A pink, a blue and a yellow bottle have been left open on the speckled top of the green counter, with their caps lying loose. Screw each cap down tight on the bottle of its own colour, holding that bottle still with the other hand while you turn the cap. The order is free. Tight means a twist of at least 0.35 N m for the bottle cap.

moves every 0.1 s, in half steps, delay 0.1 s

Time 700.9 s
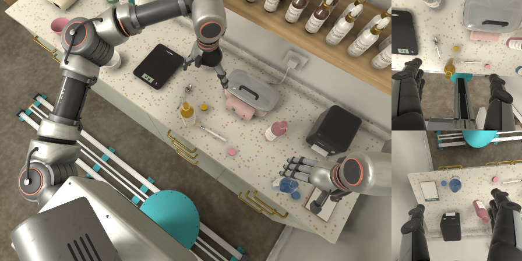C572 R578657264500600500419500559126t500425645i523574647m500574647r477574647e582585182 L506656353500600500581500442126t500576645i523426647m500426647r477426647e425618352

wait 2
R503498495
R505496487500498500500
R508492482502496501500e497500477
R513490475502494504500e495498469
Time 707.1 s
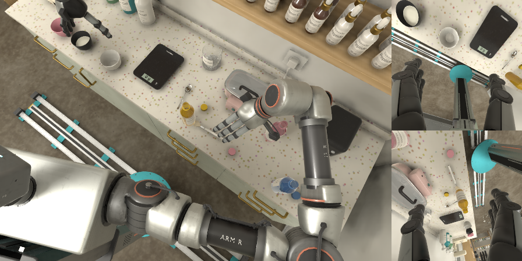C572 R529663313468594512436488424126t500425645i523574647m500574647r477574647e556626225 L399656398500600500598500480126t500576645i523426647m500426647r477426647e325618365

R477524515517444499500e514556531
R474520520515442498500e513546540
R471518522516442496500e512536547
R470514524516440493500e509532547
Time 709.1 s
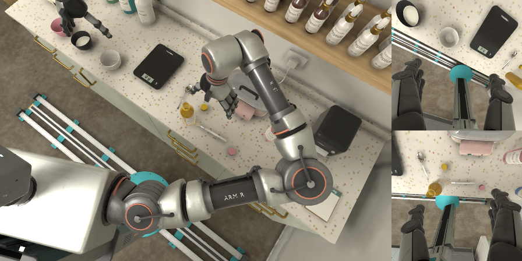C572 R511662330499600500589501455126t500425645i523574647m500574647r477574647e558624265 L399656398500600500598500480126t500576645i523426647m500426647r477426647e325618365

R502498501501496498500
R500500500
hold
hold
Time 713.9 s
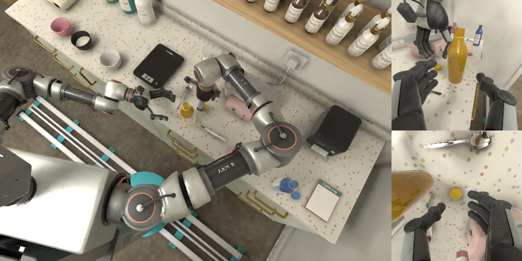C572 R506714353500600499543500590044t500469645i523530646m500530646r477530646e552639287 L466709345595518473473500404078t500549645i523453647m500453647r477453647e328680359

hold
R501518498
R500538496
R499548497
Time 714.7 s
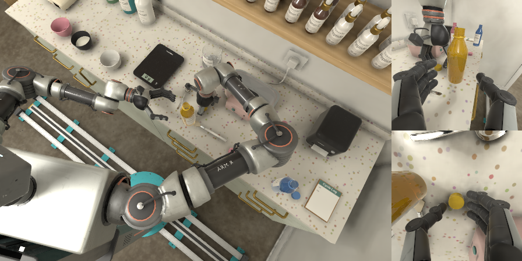C572 R506728353500600500543500590035t500474645i523526646m500526646r477526646e551644288 L466709345595518473473500404078t500549645i523453647m500453647r477453647e328680359

R500504500t500502500i500498500m500498500r500498500
Rt500505500i500496500m500496500r500496500
Ri500496501m500496501r500496501
Rt500504500i500496500m500496500r500496500
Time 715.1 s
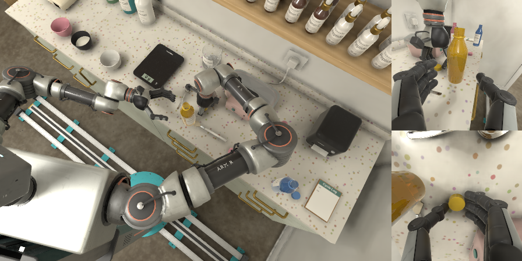C572 R506728353500600501543499590027t500478645i523522647m500523647r477522647e551644288 L466709345595518473473500404078t500549645i523453647m500453647r477453647e328680359

Rt500500501i500496500m500495500r500496500
Rt500507498i500498499m500497499r500498499
R500498500t500512495i500496498m500495498r500496498
R500482500t500511496
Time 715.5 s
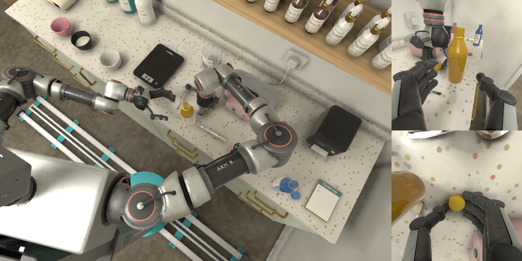C572 R506727353500600500543499590024t500481644i523519646m500523647r477518645e551644288 L466709345595518473473500404078t500549645i523453647m500453647r477453647e328680359

R500460500500496500500i500496499m500492498
R500434500500482500500t500508498i500495499m500490498r500498500
R500414500500466500500
R500398500498456499500t500509497m500490497r500498500
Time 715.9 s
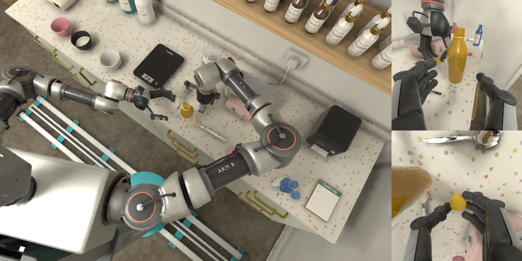C572 R506714353500600501530499595024t500481644i523519646m500522647r477516645e553639285 L466709345595518473472500404078t500549645i523453647m500453647r477453647e328680359

R500388500498450499500t500510497i500495499e502458492
R497384498497448501500i500494499m500490497e499452495
R491386495497448501500
R473398479498448499500t500508497i500495498
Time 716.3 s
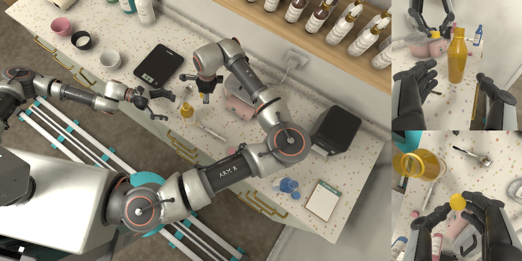C572 R505688352500600501491499600023t500482644i523519646m500522647r477515645e553630284 L466709345595518473472500404078t500549645i523453647m500453647r477453647e328680359

R453416465500448500500t500507498i500496499m500492498r500501501
R443452455498454499500t500506498m500493498
R441486454498462499500t500505498i500497499m500492498r500501501
R454510464497472501500m500493498r500501500
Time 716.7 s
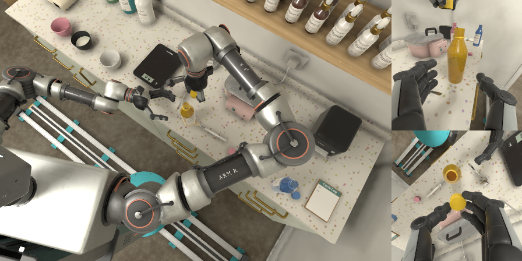C572 R494677343501600501457499590024t500481644i523519646m500522647r477516646e552626284 L466709345595518473472500404078t500549645i523453647m500453647r477453647e328680359

R469518477499480502500t500504499r500501500
R484512488499490502500i500498499
Rt500505498
Rt500506498
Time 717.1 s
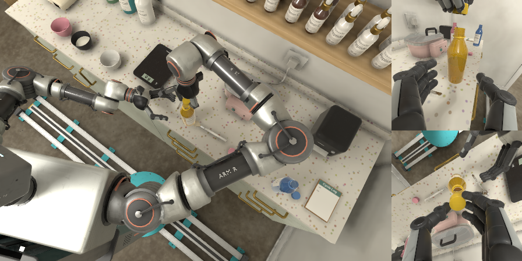C572 R490679340500600500449500586024t500480645i523519646m500522647r477517646e552626285 L466709345595518473473500404078t500549645i523453647m500453647r477453647e328680359

hold
Ri500497500m500493498
hold
Rt500507498r500499500
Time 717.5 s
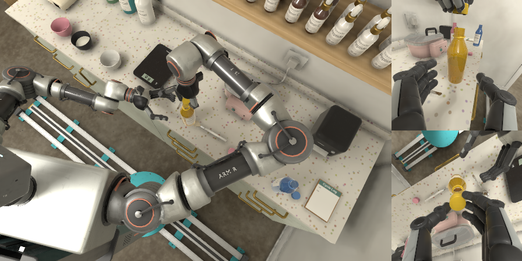C572 R490679340500600500449500586024t500481645i523519646m500522647r477517646e552627285 L466709345595518473473500404078t500549645i523453647m500453647r477453647e328680359

Ri500497499
L504500498
Rt500505498r500501500 L525504494
Rt500505499i500498499 L548508489
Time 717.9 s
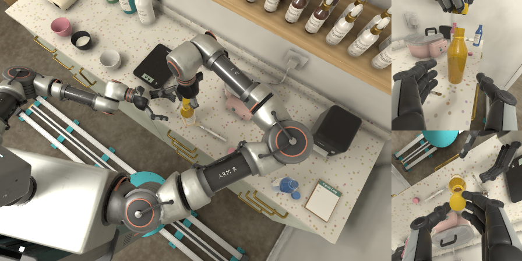C572 R490679340500600500449500586024t500481645i523519646m500522647r477516646e552627285 L468709344595518473472500404078t500549645i523453647m500453647r477453647e330681359

L566510483498500499500
L571510482t500497500i500502500m500502500r500502500
L559508484t500495500i500504500m500504500r500504500
L540506487i500504500m500504500r500504500
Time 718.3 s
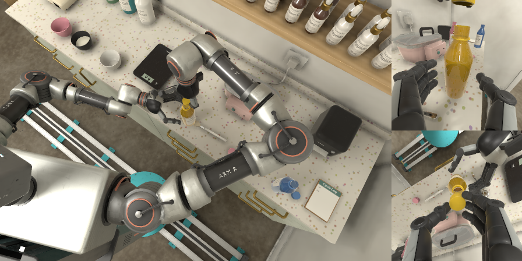C572 R490679340500600500449500586024t500480645i523519646m500522647r477517646e552626285 L483711340595517472472499404073t500546645i523456647m500456647r477456647e343685357

Rt500505498 L520504493i500505500m500505500r500505500
Rm500494498 L505502499t500498500i500505500m500505500r500505500
Lt500496500i500505500m500505500r500505500
Li500505500m500505500r500505500
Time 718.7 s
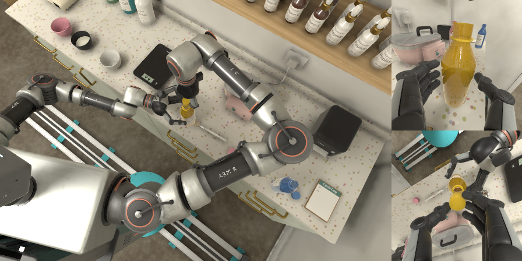C572 R490679340500600500449500586024t500480645i523519646m500522647r477517646e552627285 L485712339595517473472499404065t500544645i523460647m500460647r477460647e346687356

Lt500496500i500505500m500505500r500505500
Rt500506498m500493498 Lt500495500i500505500m500505500r500505500
Rr500499500 Li500505500m500505500r500505500
Ri500497499 Lt500495500i500505500m500505500r500505500
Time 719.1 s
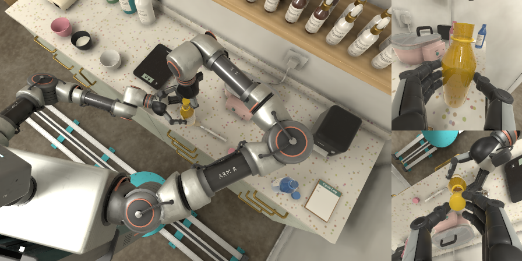C572 R490679340500600500449500586024t500480645i523519646m500522646r477517646e552627285 L485712339595517473472499404056t500539645i523466647m500466647r477465647e346687356

Lt500500499i500506500m500501500r500500499
Lt500499499i500501499m500501499r500501499
Lt500488498i500505499m500506499r500506499
Lt500477495i500509498m500511498r500512498
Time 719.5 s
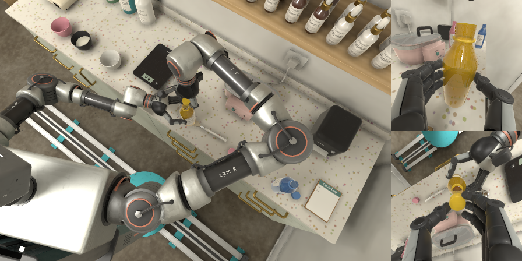C572 R490679340500600500449500586024t500480645i523518646m500522646r477516646e552627285 L485712339595517473472499404054t500539645i523468647m500467647r477466646e346687356

R498502499 Lt500470492i500514497m500515497r500515497
R494514499 Lt500472492r500515497
R490526497 Li500515497m500516497r500516497
R492528498500498500500e497500505
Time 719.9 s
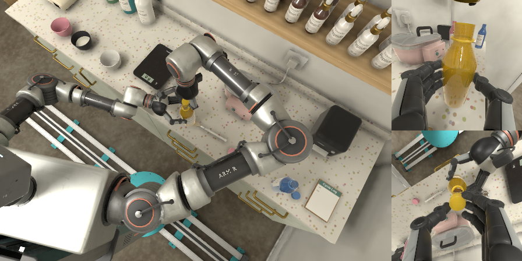C572 R489682339500600500449500586024t500480645i523518646m500522646r477516646e552628285 L485712339595517473472499404052t500537644i523468647m500467647r477467646e346687356

R496524500e498500503
R498520499500500500500 L500500500
R501520498
R500518500
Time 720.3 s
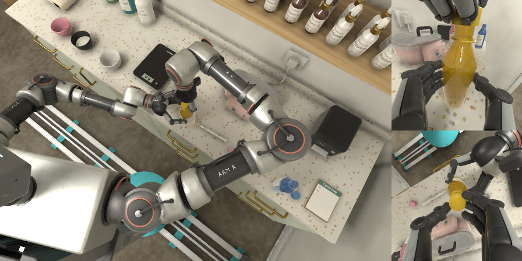C572 R488687339500600500449500586024t500480645i523518646m500522646r477516646e552628286 L485712339595517473472499404052t500537644i523468647m500468647r477467646e346687356

R500516500500502500500
R500508500500510500500
R501506498500522500500
R502506497500546500500t500506498i500498500
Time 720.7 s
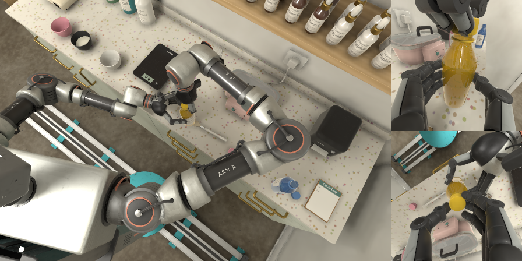C572 R488688339500600500456500590024t500480645i523518646m500522646r477516646e552629286 L485712339595517473472500404052t500537644i523468647m500468647r477467646e346687356

R500506496500568500500
R499506495500586500500t500507498e502498497
R499506495500600500500
R497504494500604500500
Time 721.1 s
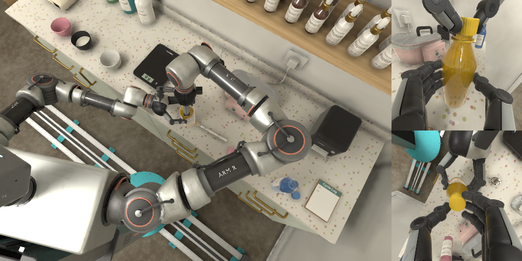C572 R488688338500600500518500598024t500481645i523518646m500522646r477516646e552629285 L485712339595517473472499404052t500537644i523468647m500468647r477467646e346687356

R497504494500604500500e497492501
R496506495500604500500
R495504497500604500500
R494504499500606500500
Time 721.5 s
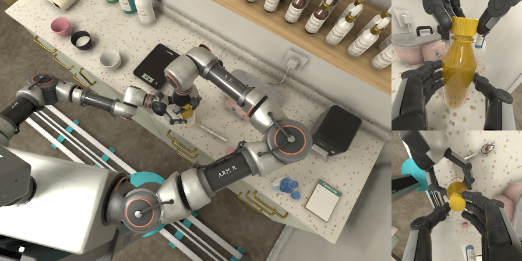C572 R487689337500600501588499547024t500480645i523518646m500522646r477516646e552628285 L485712339595517473472499404052t500537644i523468647m500467647r477467646e346687356

R493504500499606502500e497494505
R493504500499604502500
R492504502500604500500t500509497i500496499m500492498r500499499
R494504503500604500500t500517493i500492498m500487497r500494498e491492511
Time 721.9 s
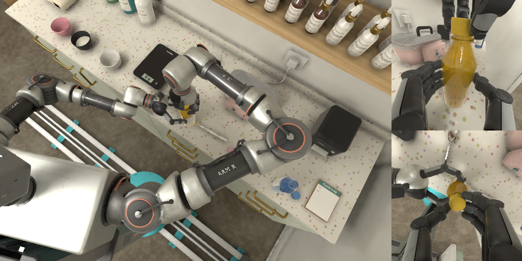C572 R485689337501600501595500470023t500481645i523518646m500522646r477515645e551627286 L485712339595517473472499404052t500537644i523468647m500467647r477467646e346687356

R494502506499604502500t500524489i500488496m500483495r500491497
R496502507499604502500t500524489
R495502509500604500500i500487496m500482494r500495498e494492510
R498502508500604500500m500481494e493486508
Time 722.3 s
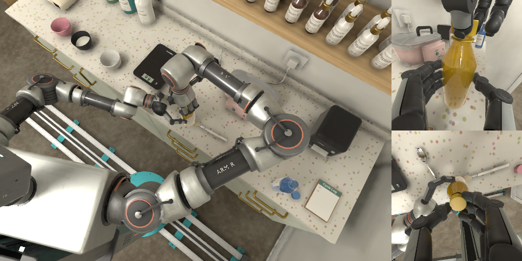C572 R484689338501600500544500410022t500483644i523518646m500522646r477507642e550625288 L485712339595517473472499404052t500537644i523468647m500468647r477467646e346687356

R499502509500604500500
R502502508502604501500
R503502506502604501500
R506500506502604501500e498494499
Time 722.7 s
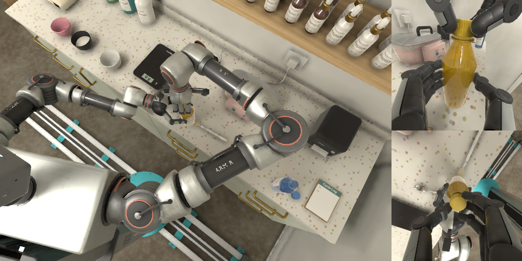C572 R484689340500600500476500403022t500483644i523518646m500522646r477507642e549624289 L485712339595517473472499404052t500537644i523468647m500468647r477467646e346687356

R506500506500602500500e498490499
R505500503500594500500e499494497
R505500503502588501500
R506500501502580501500t500519491i500487495m500482494r500501500
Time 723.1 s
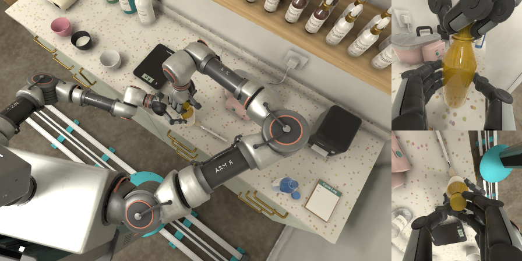C572 R486689341500600500417500445022t500483644i523518646m500523647r477507642e549623288 L485712339595517472472500404052t500537644i523468647m500467647r477467646e346687356

R507500500500574500500t500522490i500486495m500480493r500500501
R504500500501566498500
R503500499501558498500r500499500e499490497
R503500499500548500500t500521490m500479493 Lt500473493i500516496m500517496r500517496
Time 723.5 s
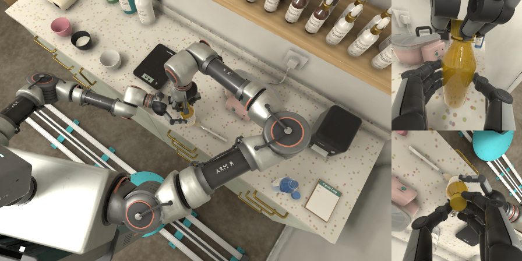C572 R487689341500600500400500491022t500484644i523517646m500523647r477507643e550622288 L485712339594517472471500404052t500536644i523468647m500467647r477466647e346686357

R503500499500540500500
R503500499500526500500 L502500501500496500500
Ri500490496m500477492
hold
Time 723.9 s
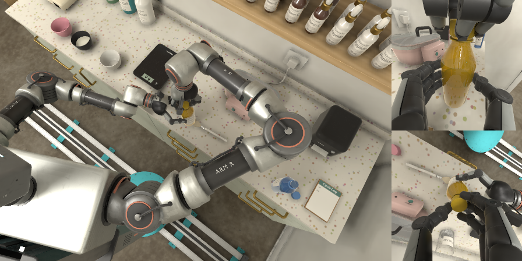C572 R487689340500600500400500509023t500484644i523515645m500525647r477506642e550622287 L485712340594517472471499404052t500536644i523467647m500467647r477466647e346685357

hold
R501500498501526498500
R503500499501544498500
R503500499500532500500i500493497m500475491
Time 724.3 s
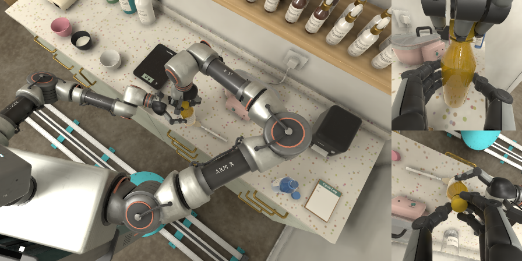C572 R487689340501600500404501527024t500484644i523513645m500526647r477506642e550622287 L485712340594517472471499404052t500536644i523467647m500466647r477466647e346686357

hold
hold
hold
R499500502500494500500t500510496i500497499m500486496 Lt500475494i500518495m500518495r500518496
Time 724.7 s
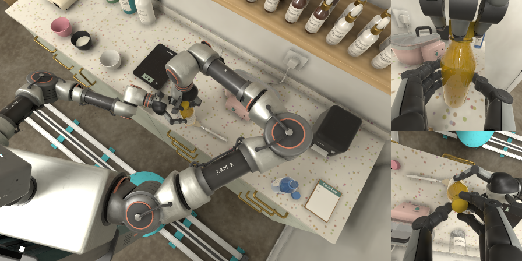C572 R487689340500600500404500528024t500484644i523513645m500526647r477506642e550622287 L485712340594517471471499404052t500536644i523467647m500466647r477466647e346685357

R499500502500486500500t500499500i500500499m500499500 Lt500481496i500513497m500514497r500514497
R501500503500490500500i500501500m500501500r500501500 Lt500493499i500505499m500505499r500505499
Rt500499500i500502500m500501500r500502500 Lt500501500i500499500m500499500r500499500
Rt500498500i500503500m500502500r500503500 Lt500501500i500499500m500499500r500498500
